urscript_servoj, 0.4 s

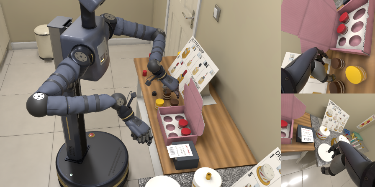R joints 61 96 -68 129 54 -58 60, 441 -420 202, 5 -1 -100, 96 -26 5, 38, tips 15 10 124, 14 83 125, 7 44 74, -10 40 66, -21 39 60. L joints 72 27 -93 112 30 -88 63, 512 62 110, 11 32 -94, -94 33 0, 44, tips 15 -6 124, 15 -87 126, 6 -43 74, -10 -40 66, -21 -39 60. Torso joints 718. Base. Camera 610 -1308 1187, -16 77 -62, 97 23 4
servoj([1.0649, 1.6799, -1.1938, 2.2452, 0.9340, -1.0191, 1.0526]) # right
rq_move(153) # right
set_thumb([0.015, 0.010, 0.124]) # right
set_index([0.014, 0.083, 0.125]) # right
set_middle([0.007, 0.044, 0.074]) # right
set_ring([-0.010, 0.040, 0.066]) # right
set_little([-0.021, 0.039, 0.060]) # right
servoj([1.2593, 0.4660, -1.6154, 1.9620, 0.5180, -1.5433, 1.0952]) # left
rq_move(139) # left
set_thumb([0.015, -0.006, 0.124]) # left
set_index([0.015, -0.087, 0.126]) # left
set_middle([0.006, -0.043, 0.074]) # left
set_ring([-0.010, -0.040, 0.066]) # left
set_little([-0.021, -0.039, 0.060]) # left
set_torso([0.718])
set_base([0.000, 0.000, 0.0000])

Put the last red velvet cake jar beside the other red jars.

servoj([1.0644, 1.6797, -1.1943, 2.2459, 0.9322, -1.0198, 1.0538]) # right
rq_move(154) # right
servoj([1.2446, 0.7762, -1.6486, 2.2229, 0.4798, -1.5044, 1.0899]) # left
set_little([-0.021, -0.039, 0.059]) # left
set_base([0.000, 0.000, 0.0003])
